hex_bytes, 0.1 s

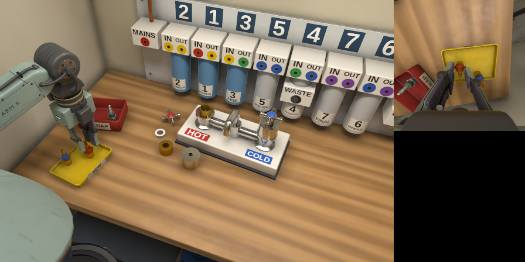R -288 626 561, 0 100 0, -57 0 -82, 23. Camera 689, 1 72 69, 100 -1 0

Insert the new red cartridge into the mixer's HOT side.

80580783B800800800CFB
